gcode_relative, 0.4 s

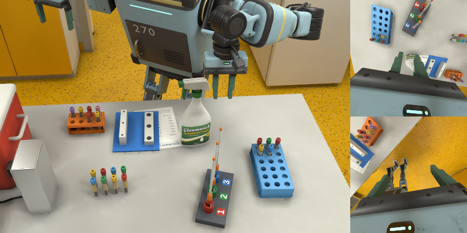R 339 -269 303, 0 0 -100, 0 -100 0, 110. L 453 390 292, 12 7 -99, 45 -89 0, 30. Base. Camera 1258 617 960, -67 -31 -67, -42 91 0

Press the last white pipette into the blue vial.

M2
